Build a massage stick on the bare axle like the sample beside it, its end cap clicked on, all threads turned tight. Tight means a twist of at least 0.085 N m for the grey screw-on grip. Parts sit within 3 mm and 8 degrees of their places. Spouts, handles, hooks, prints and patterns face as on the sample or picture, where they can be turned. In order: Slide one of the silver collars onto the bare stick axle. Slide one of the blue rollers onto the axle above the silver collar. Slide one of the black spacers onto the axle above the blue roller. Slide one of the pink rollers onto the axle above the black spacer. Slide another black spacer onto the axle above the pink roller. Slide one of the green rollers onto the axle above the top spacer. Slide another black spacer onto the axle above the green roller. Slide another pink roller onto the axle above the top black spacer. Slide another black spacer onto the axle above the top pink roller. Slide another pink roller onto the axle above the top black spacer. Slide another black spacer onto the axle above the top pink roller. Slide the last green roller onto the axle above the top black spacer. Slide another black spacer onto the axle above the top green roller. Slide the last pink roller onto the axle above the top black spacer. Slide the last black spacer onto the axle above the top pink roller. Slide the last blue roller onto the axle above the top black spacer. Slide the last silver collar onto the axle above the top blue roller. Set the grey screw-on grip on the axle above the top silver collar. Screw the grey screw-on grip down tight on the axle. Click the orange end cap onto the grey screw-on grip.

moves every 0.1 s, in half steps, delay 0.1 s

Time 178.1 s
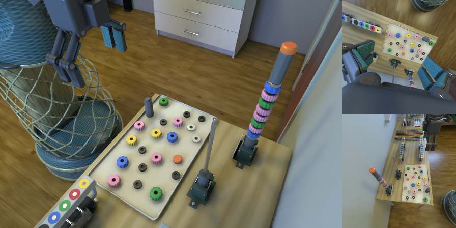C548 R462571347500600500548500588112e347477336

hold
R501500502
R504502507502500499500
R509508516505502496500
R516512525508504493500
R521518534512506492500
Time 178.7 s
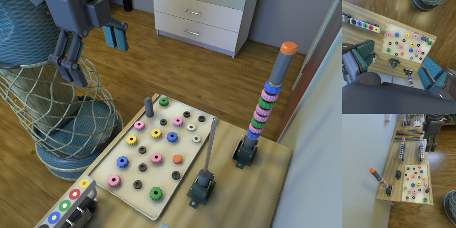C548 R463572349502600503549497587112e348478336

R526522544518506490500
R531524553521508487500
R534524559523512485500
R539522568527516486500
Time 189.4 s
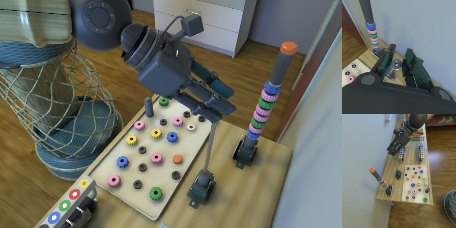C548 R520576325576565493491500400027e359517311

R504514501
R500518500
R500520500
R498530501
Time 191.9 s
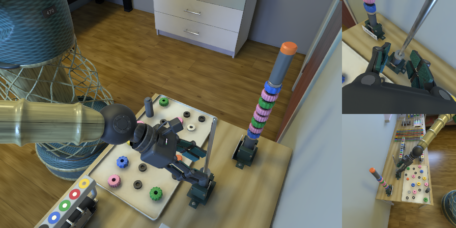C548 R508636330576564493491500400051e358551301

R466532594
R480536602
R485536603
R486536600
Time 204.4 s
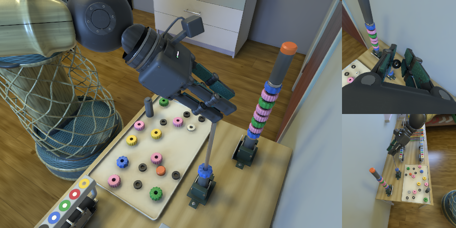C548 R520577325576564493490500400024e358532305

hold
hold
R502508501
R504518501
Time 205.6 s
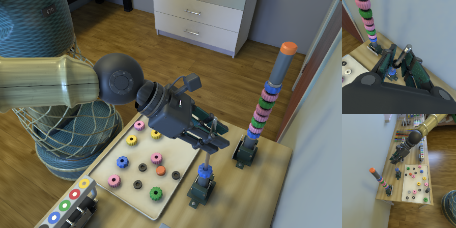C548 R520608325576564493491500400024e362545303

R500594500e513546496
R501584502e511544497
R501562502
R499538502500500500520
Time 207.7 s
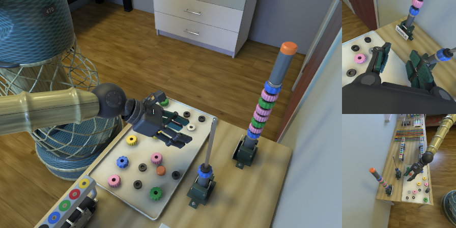C548 R504640361576564509512500401051e361563301

R500534596500484500500
R499532592500484500500
R500530584500486500500
R500522563500490500500
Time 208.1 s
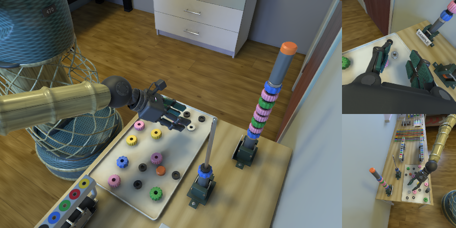C548 R504648381575564517523500403051e370569303

R500514542500494500500
R498506520
hold
hold
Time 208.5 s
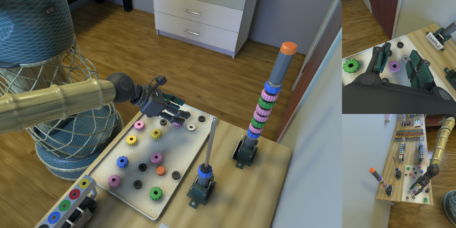C548 R503649386574564519525500403051e373571304

hold
R501518502
R501536502
R502540501
R502530499
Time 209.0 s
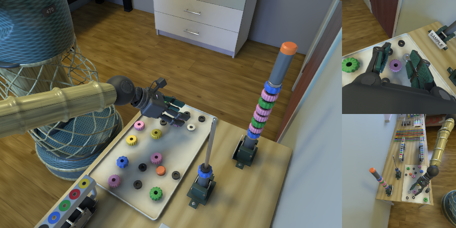C548 R504655386574564519525500403051e374575305

R500514500
hold
R499500502
R499500502500500500478
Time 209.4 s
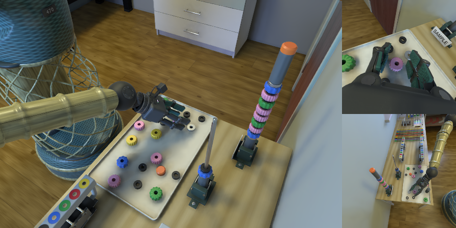C548 R504657386574564519525500403051e374576305

hold
hold
R500500500
R502496499
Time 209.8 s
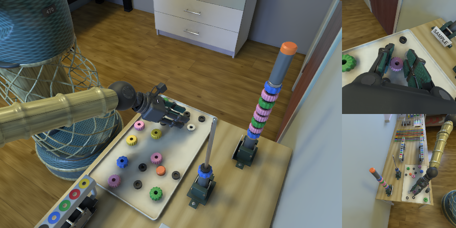C548 R504657387574564519525500403035e374577305

R501476498500500500492e495486497
R500452492e491472497
R501430475500504500500
R504416457500508500500
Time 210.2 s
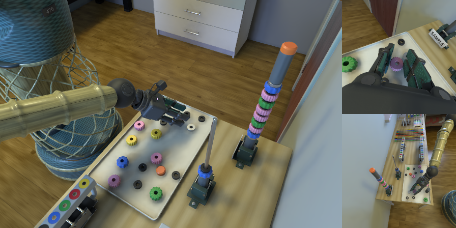C548 R504650385574564519525500403035e371571304

R504412444501508502500
R505414440501510502500
R507416439500510500500
R506418438500510500500
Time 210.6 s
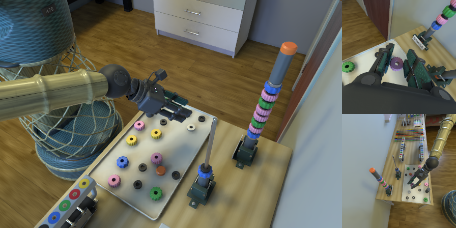C548 R505632373575564514518500402035e364556302

R506420436500512500500
R506418436498512501500e466460498
R506418436498512501500e466460500
R504418438500512500500e469460501
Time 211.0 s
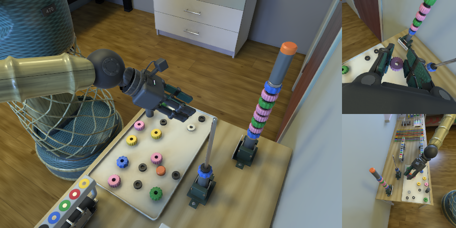C548 R506614358576564508510500400035e357546302

R506418436500512500500e473466502
R506418436500510500500
R506420438500510500500
R506420436500512500500
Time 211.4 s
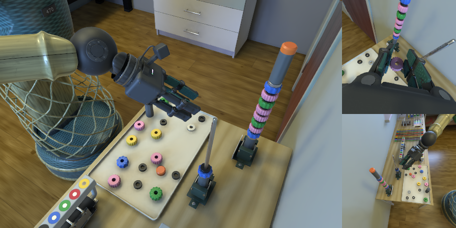C548 R507596344577564502502500400035e351538302

R510420436500512500500
R519424438498510501500
R538440447498508501500
R554460457500508500500
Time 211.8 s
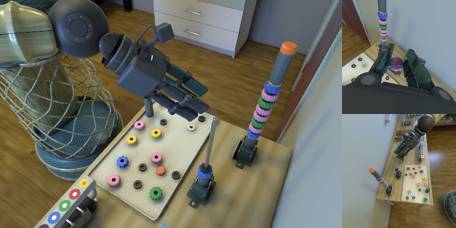C548 R510579330576565496494500400035e351532304

R553484476
R541498490
R520502498
hold
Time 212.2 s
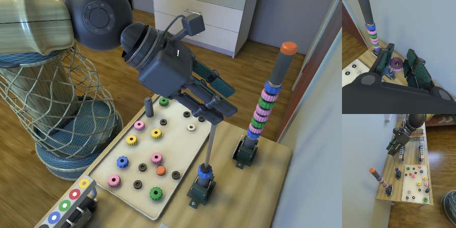C548 R520576325576565494491501400035e359530306

hold
R499508502e497510497
R501518504
R501528502
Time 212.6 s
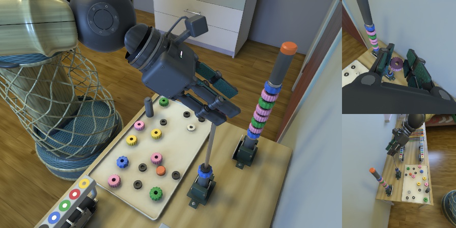C548 R520577325576565494491500400035e359532306

R501536502
R499556502499496498500
R501574502499494498500
R501590502500492500500
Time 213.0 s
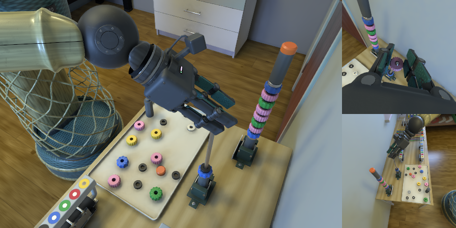C548 R520588325577564495493500400035e359536304

R501596502500490500500
R501600502500490500500e506544492
R501598502500490500500e510550493
R501592502500492500500
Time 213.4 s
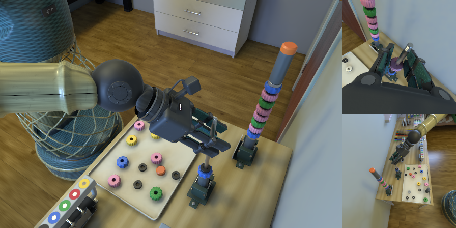C548 R520609325577564500500500400035e362546303

R501580502500492500500
R499556502
R499536502498498501512
R501516502
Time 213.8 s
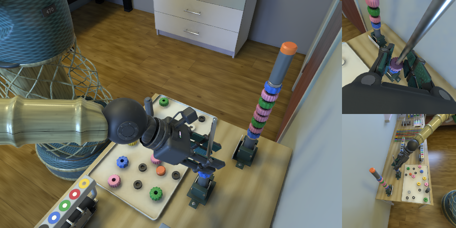C548 R520624325577564504505500400035e364551303

hold
hold
hold
hold
R475498499
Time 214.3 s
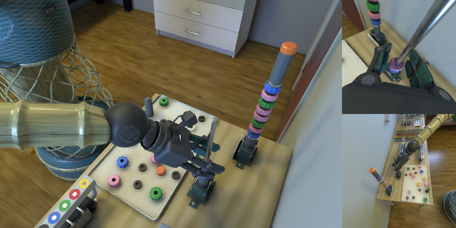C548 R521626325576564504505500400047e364552303

R449500498500502500493
R425510500500508500500
R411524502500514500500
R409542504500522500500
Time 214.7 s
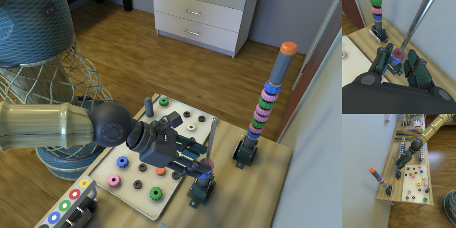C548 R508627325576564500501500400040e350555300

R410552506502528499500e426562489
R415556509502530499500e435560492
R417556508500528500500e446550495
R423554508500526500500
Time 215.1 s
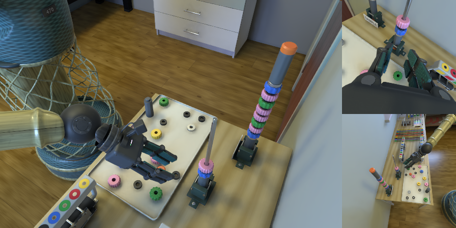C548 R488639326575564485480500402040e335567298

R427552507500524500500
R445540506500518500500
R464528505500512500500
R485512505
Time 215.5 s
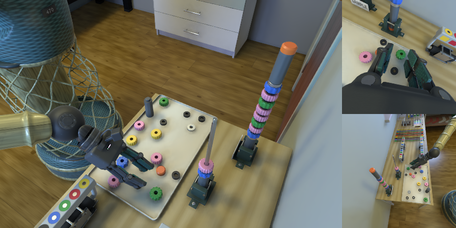C548 R474648327572564473465501406040e328573298

hold
R500500500
R500500500
hold
hold
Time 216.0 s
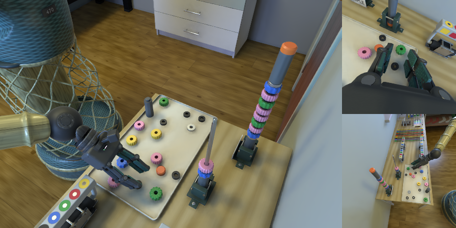C548 R473650328572564472464500407040e328573298

R502520499
R502538499
R502540501
R501530502
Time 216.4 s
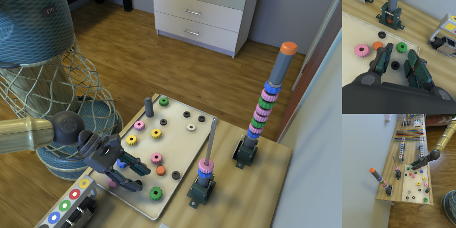C548 R473656327572564473464500407040e329575298

R501516502
hold
hold
R500500500500500500478
hold
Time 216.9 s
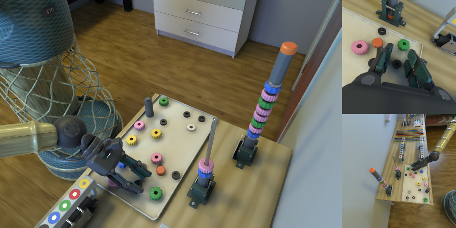C548 R473658328572564473464500407040e330576298

hold
hold
hold
hold
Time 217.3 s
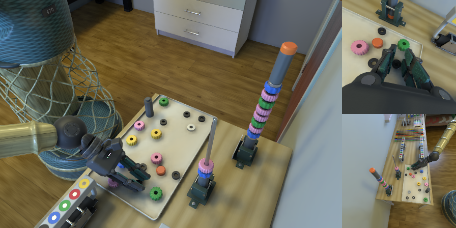C548 R473658327572564473464501407024e330576298

R500494500
R502476501498500501490
R507452502
R517426501501496502500e496474499
R527412500501492502500
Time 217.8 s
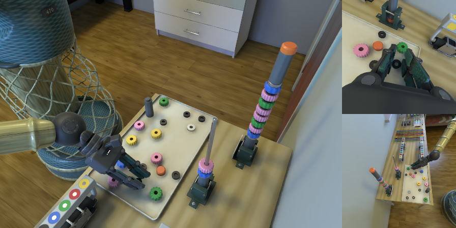C548 R474651327572564472464500407024e329572298

R535406500500492500500
R542404500500492500500
R544404501500490500500
R544406499500490500500
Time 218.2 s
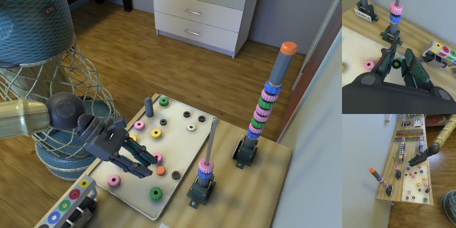C548 R483630327573565477471500404024e332563298

R544408499500490500500
R544408499500490500500e524466503
R544406499499490498500
R544408499499490498500
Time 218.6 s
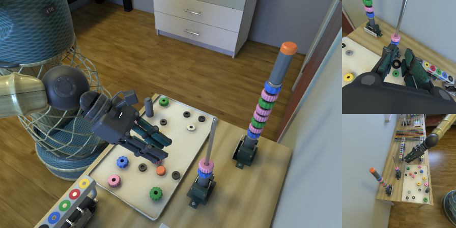C548 R492610327574565483478500402024e337555298

R544406501500490500500
R546408501500492500500
R548410500500492500500
R553416497500492500500e543468510
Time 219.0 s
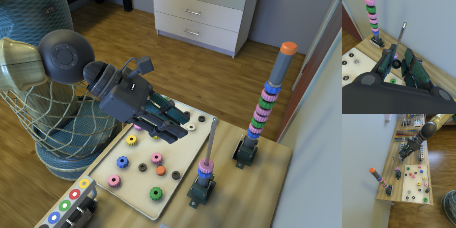C548 R502590327576564489485500401024e344545300

R564432497499492498500e553476511
R570452498499494498500e560480513
R560476497500496500500
R541494496
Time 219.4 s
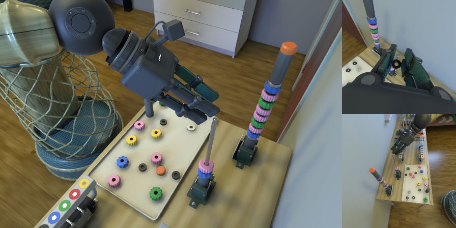C548 R516577326576564493491500400024e356540303

R518500499
hold
hold
hold
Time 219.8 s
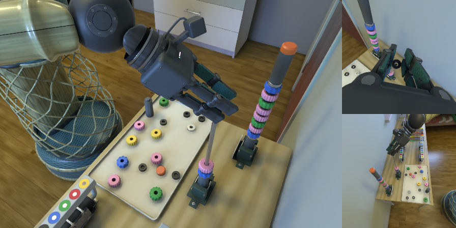C548 R520577325576564493491500400024e358540303

R504508499
R506518498
R504530499
R502544499
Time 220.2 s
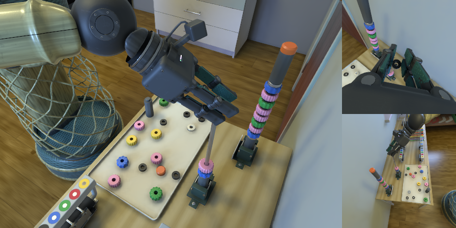C548 R521580325576564493491500400024e359541303

R501566502
R501590502
R500606500e504548493
R500610500
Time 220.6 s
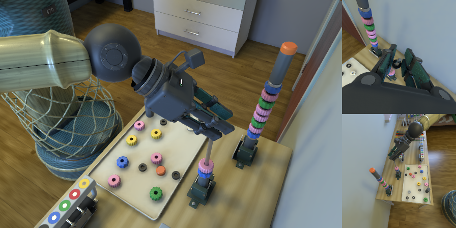C548 R521596325576564493491500400024e360548302

R501606502
R501596502
R501570502
R501544502500500500520
